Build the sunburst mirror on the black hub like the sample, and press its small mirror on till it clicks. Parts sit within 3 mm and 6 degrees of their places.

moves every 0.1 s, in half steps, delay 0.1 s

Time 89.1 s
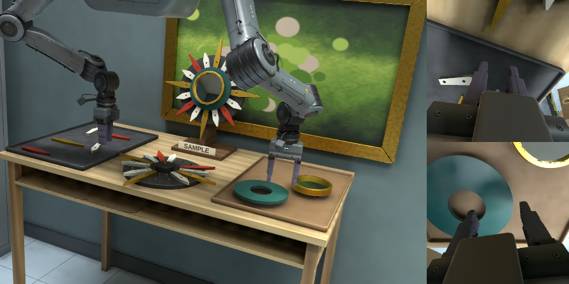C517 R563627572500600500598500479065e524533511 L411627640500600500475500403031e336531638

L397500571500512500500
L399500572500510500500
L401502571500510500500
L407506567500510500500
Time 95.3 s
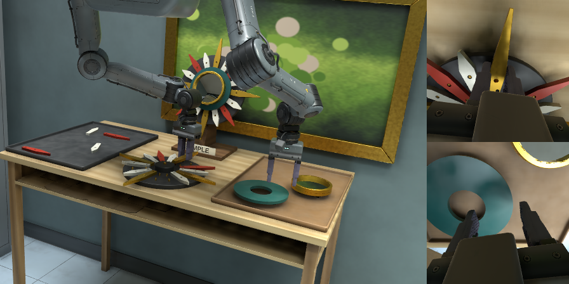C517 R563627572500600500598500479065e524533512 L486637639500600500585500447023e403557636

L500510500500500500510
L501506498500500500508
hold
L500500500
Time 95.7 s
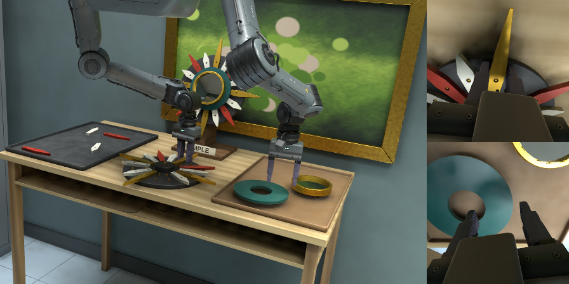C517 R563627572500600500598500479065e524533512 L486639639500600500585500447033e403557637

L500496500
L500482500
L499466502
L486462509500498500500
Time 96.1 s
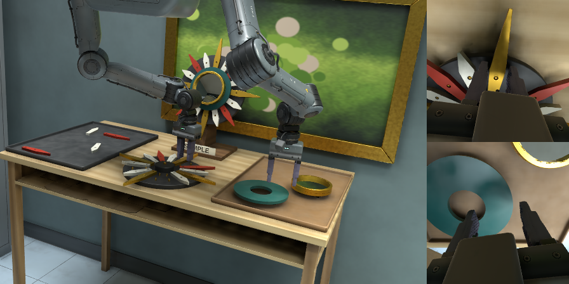C517 R563627572500600500598500479065e524533512 L486636639500600500585500447031e403557636

L470466522500496500500
L449474538500496500500e465504480
L435478552500494500500e457502477
L416486566500490500500e451500472
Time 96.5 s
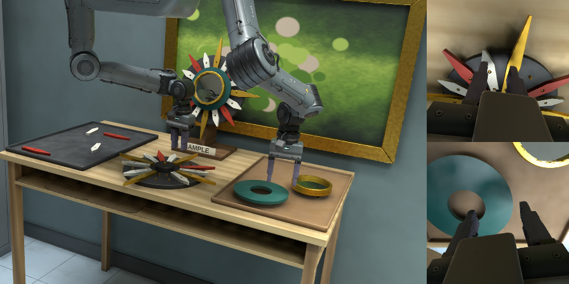C517 R563627572500600500598500479065e524533511 L478629646500600500586500450031e397558631

L405492572500490500500
L402498575499490502500
L404500576499490502500
L404500576502490501500
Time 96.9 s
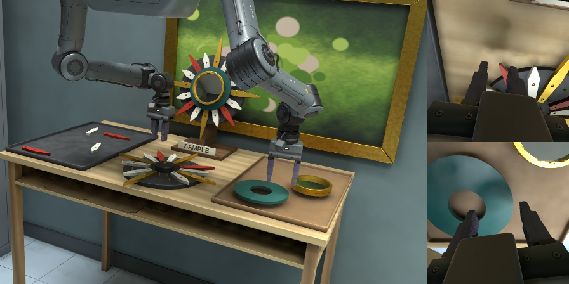C517 R563627572500600500598500479065e524533511 L457627662500600499590500457031e386558624

L401500577502490501500e473494498
L401500577500490500500e485496500
L404500576500490500500e498500493
L402500575499490502500e510502491
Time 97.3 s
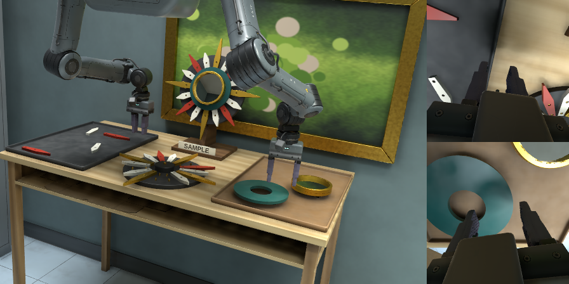C517 R563627572500600500598500479065e524533511 L435627679501600500593499464031e381557623

L402500575499490502500e516504498
L403498578502490501500e512502513
L401498577502490501500e506502528
L401500577502490501500e493498545
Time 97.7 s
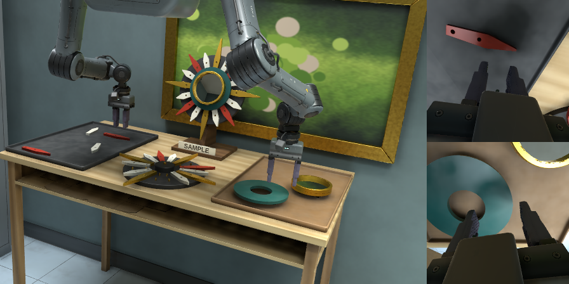C517 R563627572500600500598500479065e524533511 L414627696500600500596500471031e384557623

L404500576501490503500e478492556
L410502570499490502500e467486558
L422508562500492500500
L438514549502494501500
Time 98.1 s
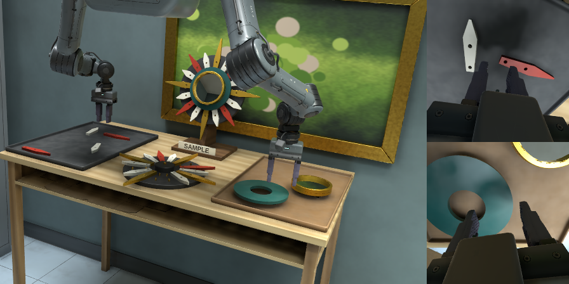C517 R563627572500600500598500479065e524533511 L393628712500600499598500478031e381556634

L452518535502494501500
L470516522
L484510513
L494506504
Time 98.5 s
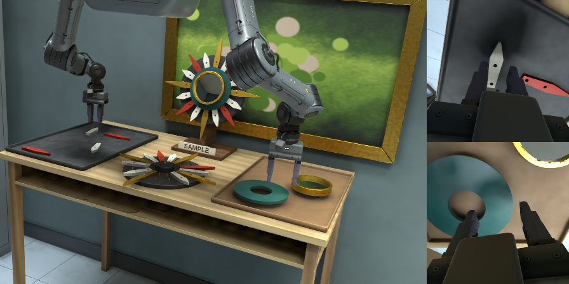C517 R563627572500600500598500479065e524533512 L384631719500600500598500481031e373552642

L499502502
L500500500
hold
L500502500
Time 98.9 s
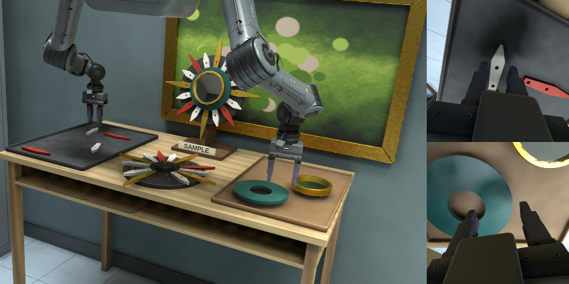C517 R563627572500600500598500479065e524533512 L384632720500600500598500481031e373552642

L502516501
L502532501
L500538500
L500534500
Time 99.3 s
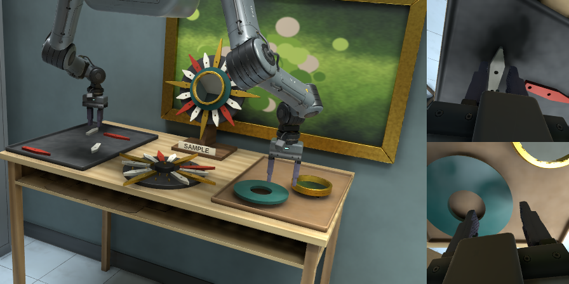C517 R563627572500600500598500479065e524533512 L384637720500600500598500481031e371552643

L500524500
L500514500500500500485
hold
hold
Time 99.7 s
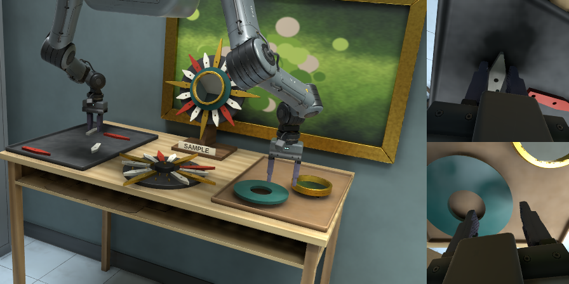C517 R563627572500600500598500479065e524533512 L384641720500600500598500481031e371551644

hold
hold
hold
L502498501
L502482501
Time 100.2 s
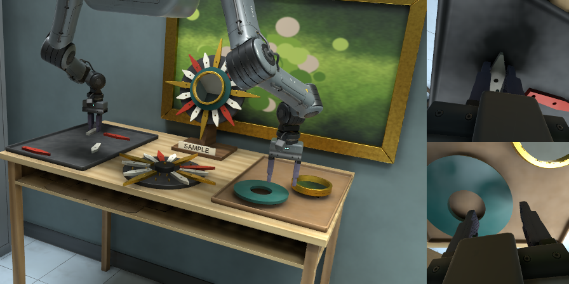C517 R563627572500600500598500479065e524533512 L384641720500600500598500481023e371551644

L503464499500500500490
L513458488500502500500
L527456476500506500500
L548462461498510499500
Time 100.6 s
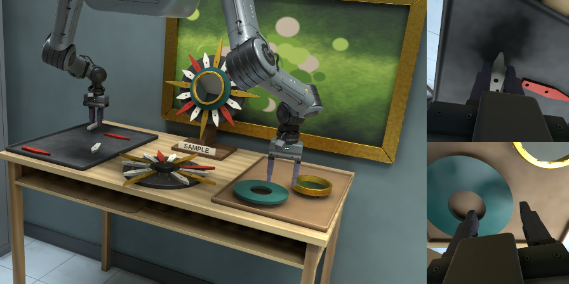C517 R563627572500600500598500479065e524533512 L385635719500600501598500480023e372552642

L565470448498512499500
L583482436499516502500
L593490427499518502500
L596496424498518499500e538512435
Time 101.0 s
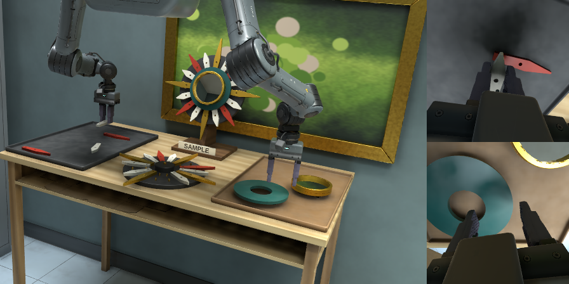C517 R563627572500600500598500479065e524533512 L401627706499600500595501469023e380556632

L596500424498518499500e525508441
L598502425500520500500
L596500426500520500500
L596500426499518497500
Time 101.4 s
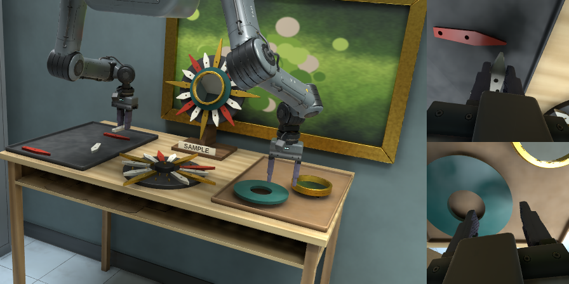C517 R563627572500600500598500479065e524533511 L423627689499600500590501456023e385557620

L598500425499518497500
L596500424500518500500
L596502424500520500500
L596502424501520498500
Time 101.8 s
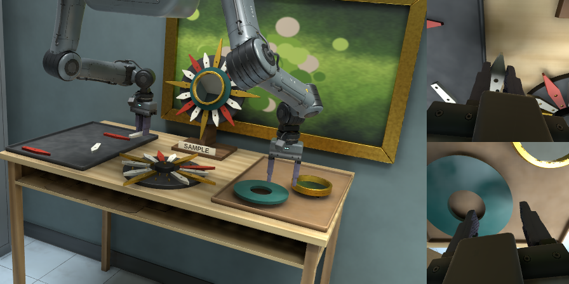C517 R563627572500600500598500479065e524533511 L444627672499600500583501444023e383557617

L596500424499518497500
L596500424498518499500
L598500425500520500500
L598500425500520500500
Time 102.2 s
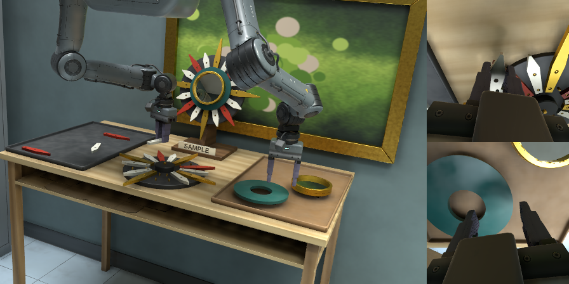C517 R563627572500600500598500479065e524533511 L465627655499600500574501432023e386558622

L596500426498518499500
L587504431498516499500
L575512439501514498500e562496529
L559522452501512498500
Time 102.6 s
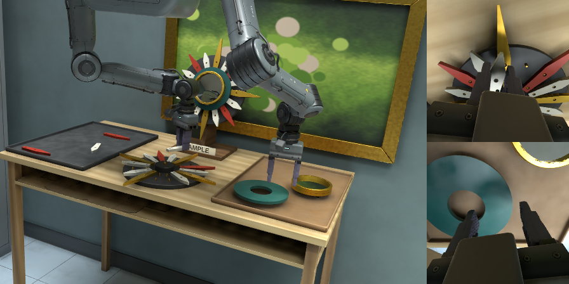C517 R563627572500600500598500479065e524533511 L485628639499600500564501423023e399558627

L546526464498510499500
L531522476498506499500
L516514487
L506512496
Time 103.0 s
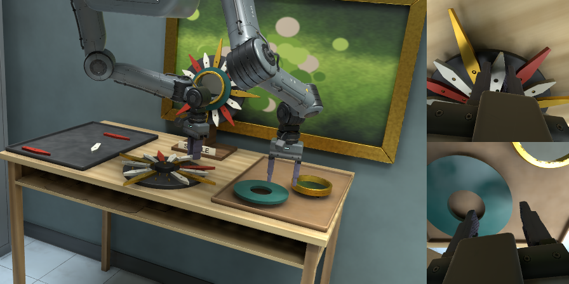C517 R563627572500600500598500479065e524533511 L494633632500600500559500419023e409557632

L501510498
L500506500
hold
L500500500500502500500
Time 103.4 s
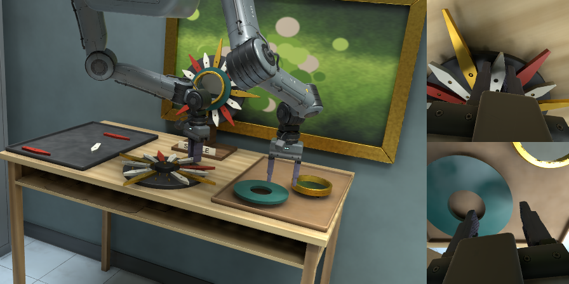C517 R563627572500600500598500479065e524533511 L494635631500600500559500419023e410557633

hold
hold
L500502500
L500506500
L500512500
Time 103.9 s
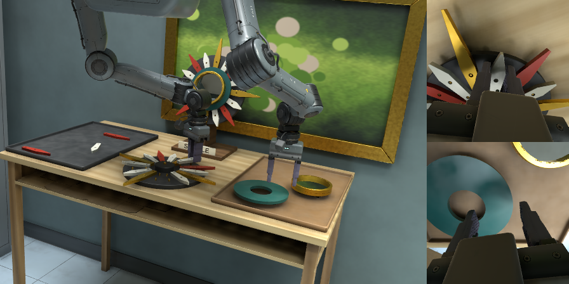C517 R563627572500600500598500479065e524533511 L494635631500600500558500419023e410557633

L500514500
L500514500
L500510500500500500510
L500506500500500500508
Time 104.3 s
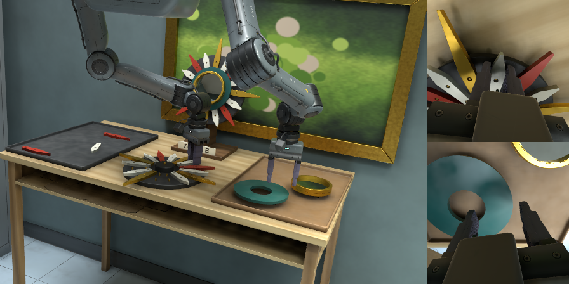C517 R563627572500600500598500479065e524533511 L494638631500600500558500419023e411556635

hold
hold
hold
hold
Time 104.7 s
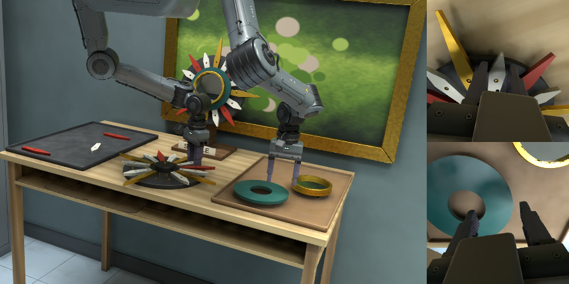C517 R563627572500600500598500479065e524533511 L494639631500600500558500419031e411556635

L500496500
L500482500
L498466499
L484462502500496500500
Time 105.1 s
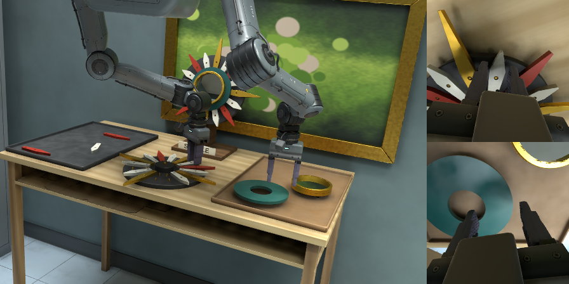C517 R563627572500600500598500479065e524533511 L494636631500600500558500419031e411556634

L467466508500492500500
L440474515500484500500
L421478521500476500500
L401486523500472500500
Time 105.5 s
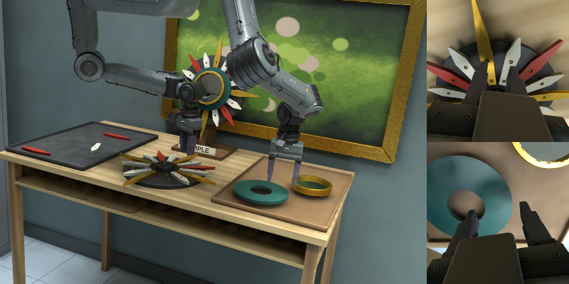C517 R563627572500600500598500479065e524533511 L485629634500600500566500425031e402558629

L389494525499468502500
L384498528499466502500
L386500528500468500500
L384500528502468501500e408474472
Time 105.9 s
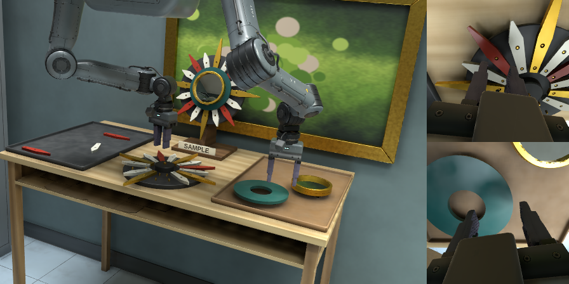C517 R563627572500600500598500479065e524533511 L461627640500600499582500443031e380557621

L384500528502468501500e415468469
L386500528500468500500e424464459
L387502526500466500500
L386502528500466500500
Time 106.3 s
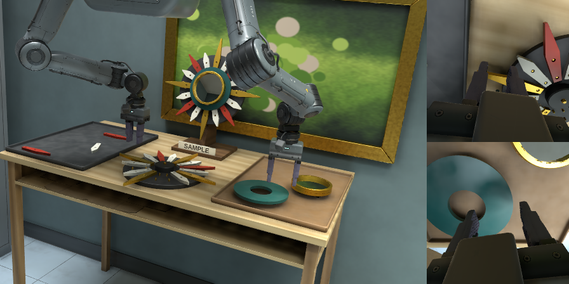C517 R563627572500600500598500479065e524533511 L435627646500600500594500465031e361550613

L386500528499468502500
L396504524499472502500
L410510523502474501500e468472477
L425516520502478501500e468476494
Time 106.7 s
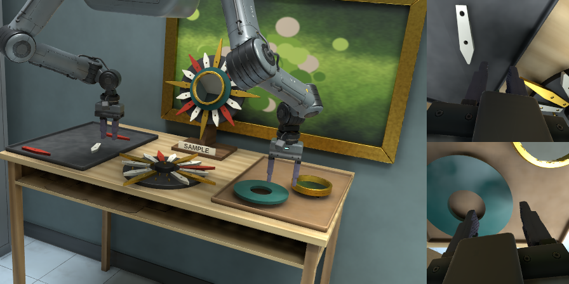C517 R563627572500600500598500479065e524533512 L412628652500600499599500487031e353542600

L442518516502484501500e479484498
L467516508500490500500e487492499
L481512503500494500500
L492506503
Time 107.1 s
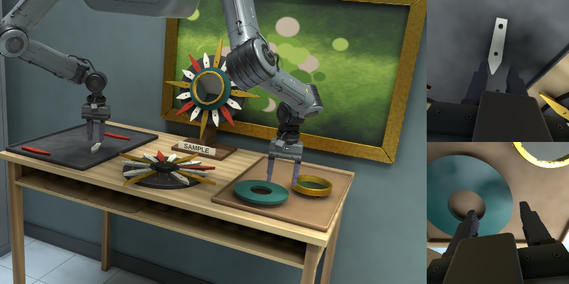C517 R563627572500600500598500479065e524533511 L401631655500600500600500498031e347539599

hold
hold
hold
L500516500
L497532501
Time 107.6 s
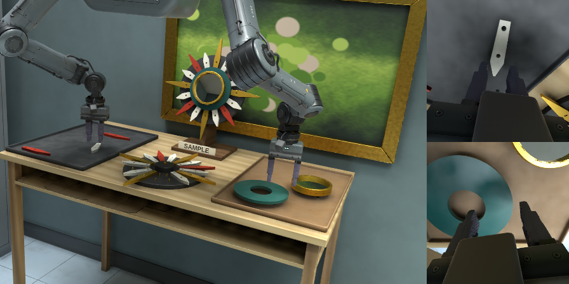C517 R563627572500600500598500479065e524533511 L400632655500600500600500499031e347538599

L497538501
L500534500
L501524498
L500514500500500500485
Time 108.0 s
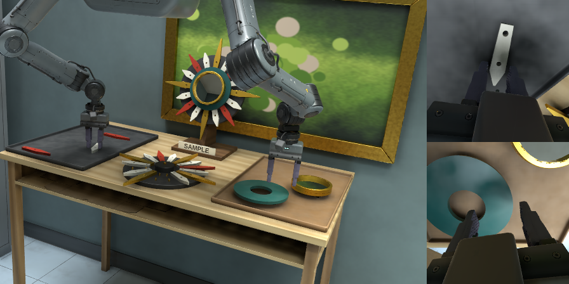C517 R563627572500600500598500479065e524533511 L400639655500600500600500499031e346539603

L500506500
hold
hold
hold
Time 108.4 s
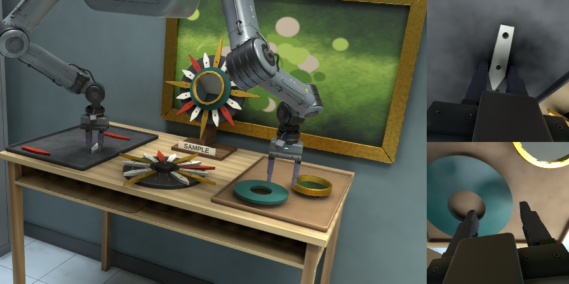C517 R563627572500600500598500479065e524533511 L400641655500600500600500499029e347539603

hold
L500498500
L500482500
L501464498500500500490
L511456489
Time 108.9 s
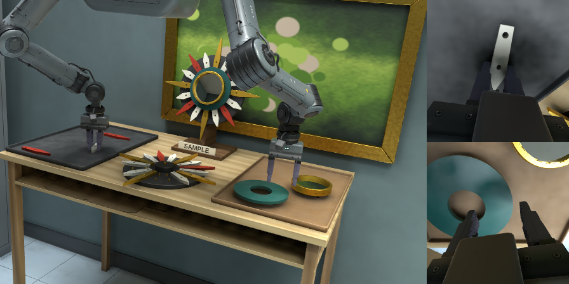C517 R563627572500600500598500479065e524533511 L400640655500600500600500499023e346539603

L523456475500502500500
L541462456e493488484
L558470441500504500500e486488497
L570480431500504500500e478490524
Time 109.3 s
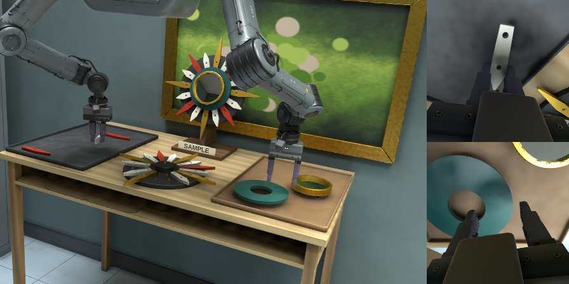C517 R563627572500600500598500479065e524533511 L405630650500600500600500498023e346537598

L578488421500506500500
L577494418500506500500
L575500418
L576502416499504497500
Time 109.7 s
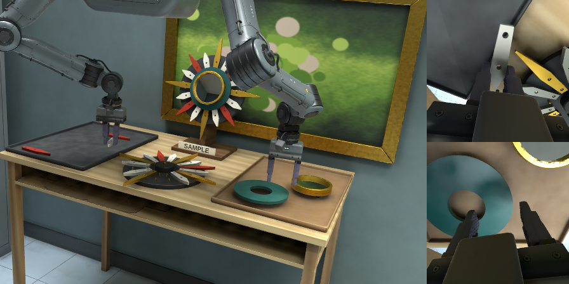C517 R563627572500600500598500479065e524533511 L421627633499600500600501494023e342537609

L577500414498506499500
L577500412498506499500
L581500409498506499500
L581500409498506499500
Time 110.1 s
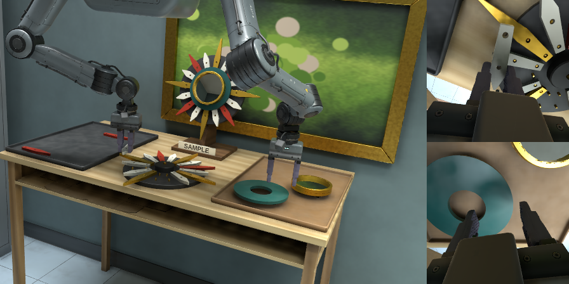C517 R563627572500600500598500479065e524533511 L437627615500600501600500491023e352546627

L581498409498506499500
L576502416500506500500
L568510426
L556518440498504499500
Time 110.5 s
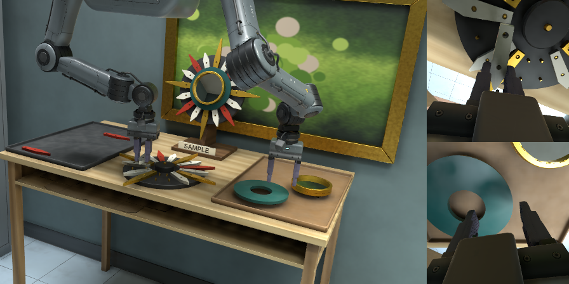C517 R563627572500600500598500479065e524533511 L453627598500600500599500487023e374555631

L542524452
L528524468
L516518481500502500500
L506512491
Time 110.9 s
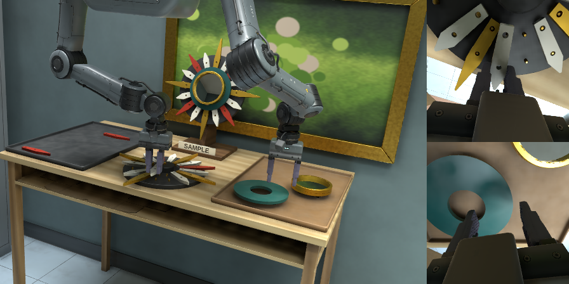C517 R563627572500600500598500479065e524533511 L465632585500600500599500485023e386558624

L501510498
L500508500
hold
hold
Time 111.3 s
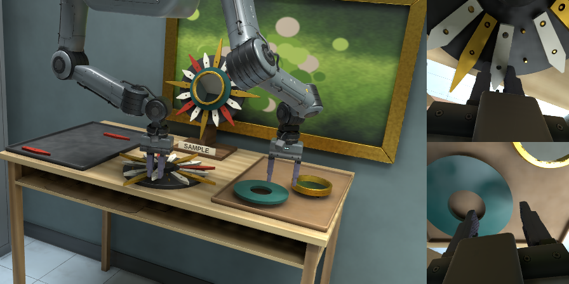C517 R563627572500600500598500479065e524533511 L465635584500600500599500484023e387558622

hold
L499502502
L497508503500502500500
L497512501
L500514500
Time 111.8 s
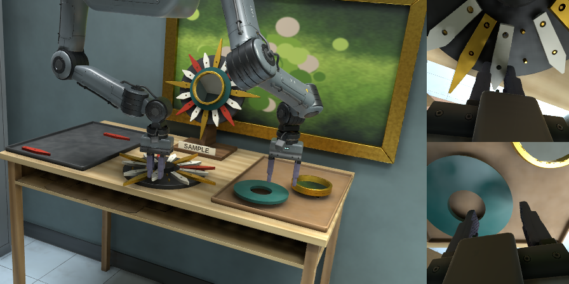C517 R563627572500600500598500479065e524533511 L465636584500600500599500483023e387558622

L500514500
L500510500500500500510
L500506500500500500508
hold
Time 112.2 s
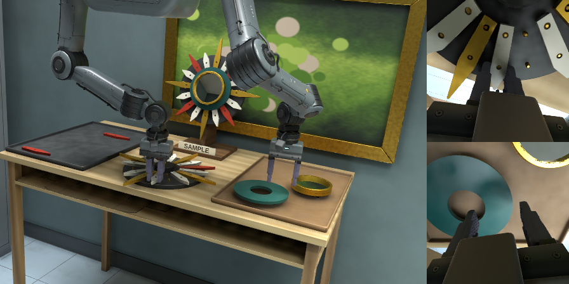C517 R563627572500600500598500479065e524533511 L465638584500600500599500483023e387558621

hold
L500496500
L500482500
L497466501
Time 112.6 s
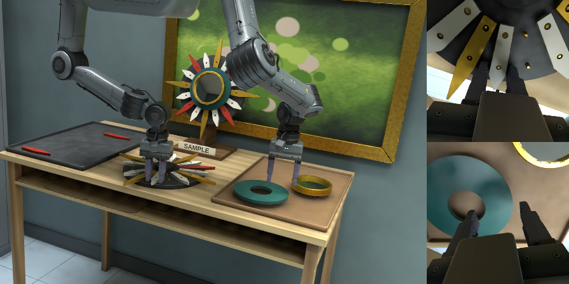C517 R563627572500600500598500479065e524533511 L465638584500600500599500483031e387558621

L487462512500496500500
L473466526500490500500
L453472542500482500500
L436478554500474500500
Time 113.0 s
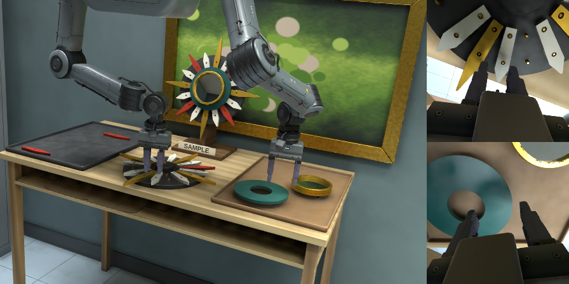C517 R563627572500600500598500479065e524533511 L462631587500600500599500487031e383557625

L420486567500468500500
L409492574500466500500
L404498574500464500500
L403500572502464501500e392444475
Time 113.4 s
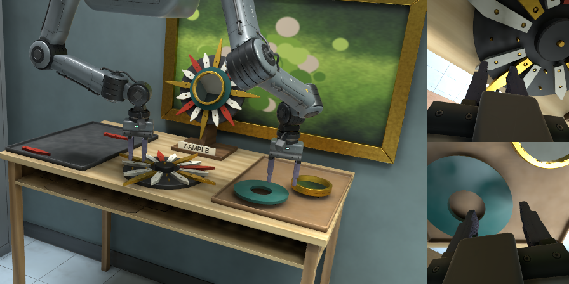C517 R563627572500600500598500479065e524533511 L446627601500600500600500509031e364551630

L404502565502464501500e401438457
L403502561500464500500e410432435
L399502555500464500500
L395500555502464501500
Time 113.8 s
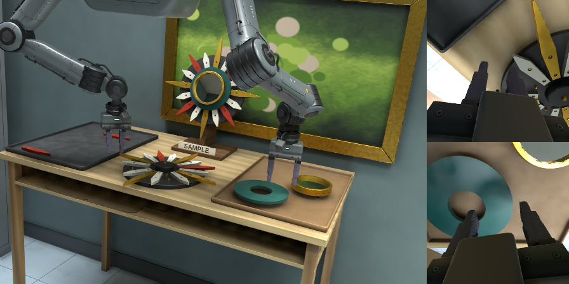C517 R563627572500600500598500479065e524533512 L424627616500600499593500537031e341538619

L390500551502464501500
L387500546502462501500e456430453
L385500541502462501500e460432476
L382500538502464501500e461434489
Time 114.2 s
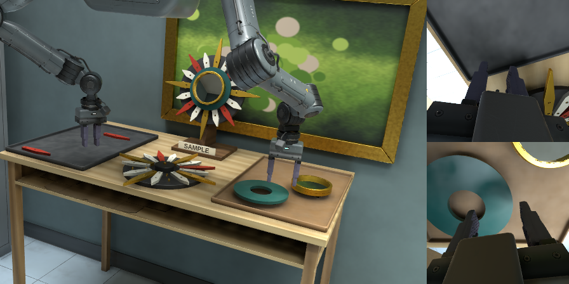C517 R563627572500600500598500479065e524533511 L401627626500600500579500561031e329521605

L381500529500464500500e465436495
L384500523500464500500e471440502
L409502518499472502500
L440504511500482500500
